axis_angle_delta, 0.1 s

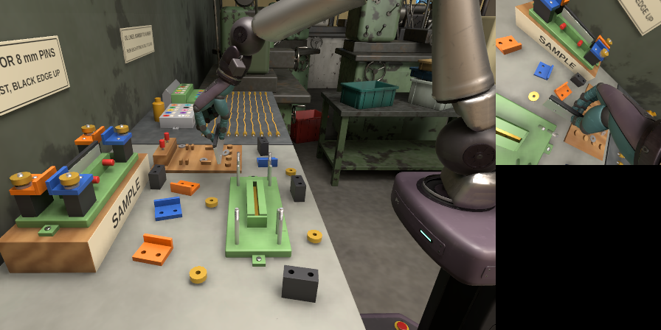R 559 -176 143, -19 -6 -98, 98 -3 -18, 3, tips 15 37 124, 23 55 125, 7 55 125, -10 42 56, -22 42 51. Base. Camera 502 531 408, -3 -90 -44, -100 2 1

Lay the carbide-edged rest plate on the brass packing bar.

position: -4.9 7.3 1.0; rotation: -0.32 0.94 -0.09 5.4; gripper: 0.0; thumb: 0.2 1.9 -0.7; index: -0.2 -1.0 -0.4; middle: -0.2 -0.9 -0.5; ring: 0.0 0.1 -0.1; little: 0.1 -0.1 0.1
base: 0.0 0.0 0.0
